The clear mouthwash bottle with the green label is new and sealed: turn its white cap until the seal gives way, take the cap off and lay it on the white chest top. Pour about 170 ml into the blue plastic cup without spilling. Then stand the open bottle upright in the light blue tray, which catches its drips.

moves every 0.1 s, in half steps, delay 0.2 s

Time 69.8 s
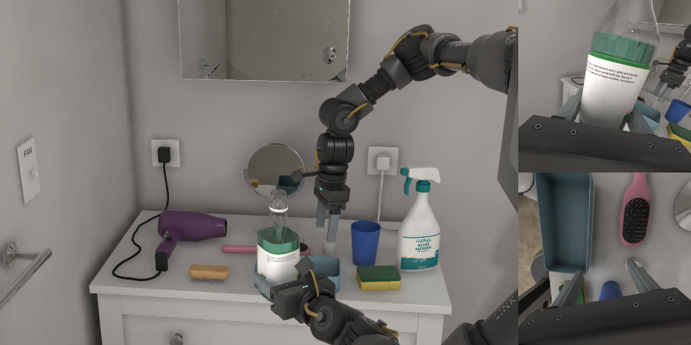C521 R538678622491599495476503597085e591568633 L506658541452504588588500548067e554639421

R461476387484480531500
R458470387479480537500
R455464387476482540500
R458456390475484544500
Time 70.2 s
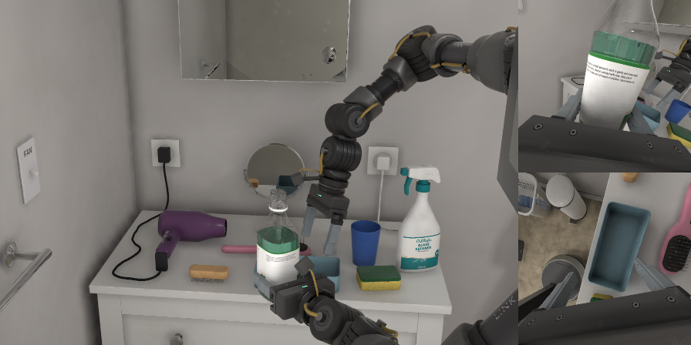C521 R530673598473595482460506592104e592569634 L506658541452504588588500548067e554639421

R464450392474486546500e517516502
R474444393475490547500e516520500
R483438395475492547500e514526499
R492436403478496547500e511534496
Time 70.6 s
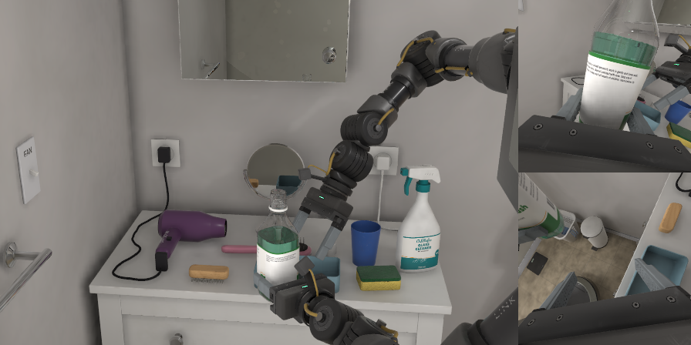C521 R521664575449577462448507585104e596572634 L506658541452504588588500548067e554639421

R499434409479498545500e505536494
R503442423482498540500
R503452436484498534500
R501462450488500526500
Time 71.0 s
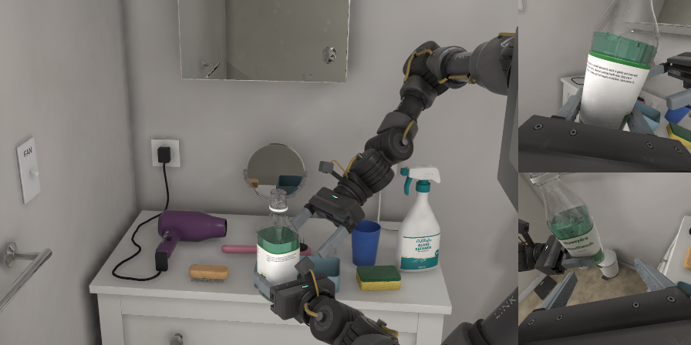C521 R520650555430551451444503583104e598578634 L506658541452504588588500548067e554638421

R502472464491500519500
R503484479
hold
R501500498499500502500
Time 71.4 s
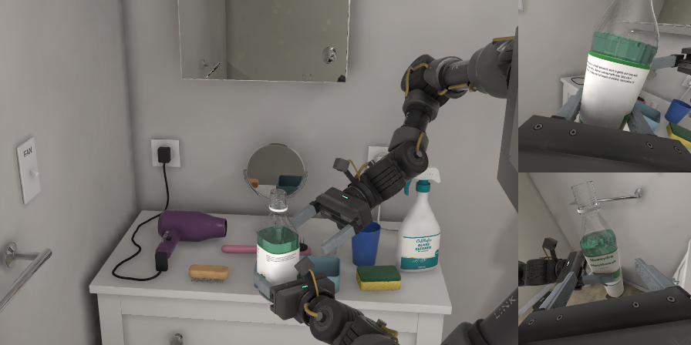C521 R521643546423535447443500582104e596585632 L506658541452504588588500548067e554638421

R500500500
hold
hold
hold
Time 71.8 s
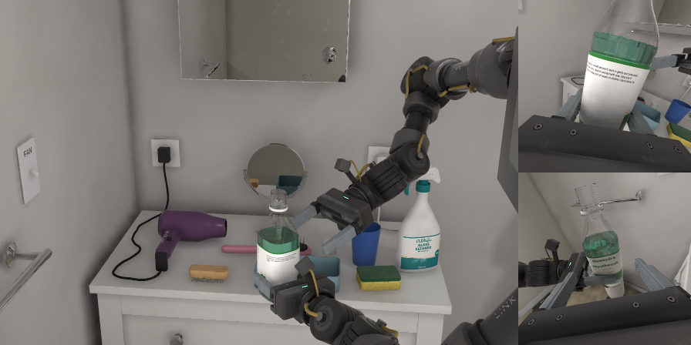C521 R521643545423534447443500582104e596586631 L506658541452504588588500548067e554638421

R491500492500500500497
R478500483
R463500476
R455502469500500500497
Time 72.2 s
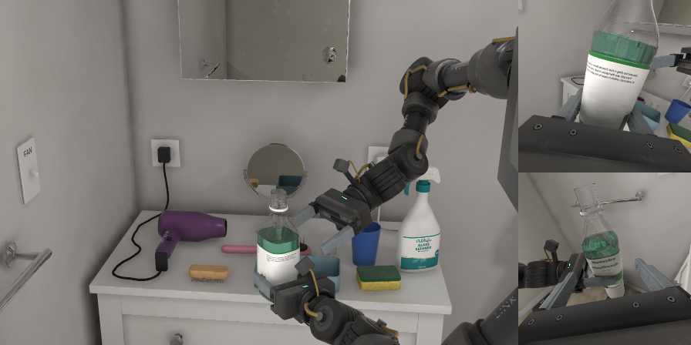C521 R520643545423534447443500582104e596586631 L506658541452504588588500548067e554638421

R452502467
R454500468
R461498472
R468500475
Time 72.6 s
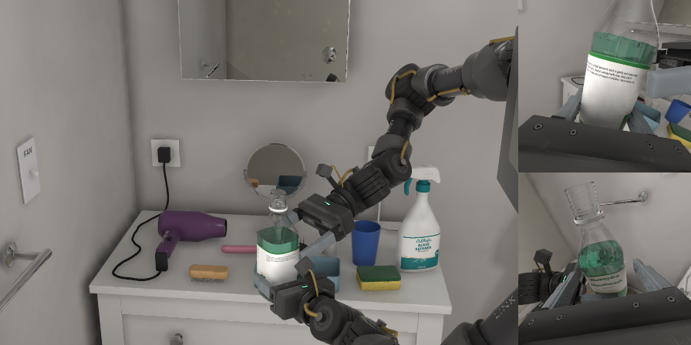C521 R511644539423534446443500582098e587589627 L506658541452504588588500548067e554638421

R476500482
R484498488500500500497e477496490
R492498493e485494495
R498498496500500500497
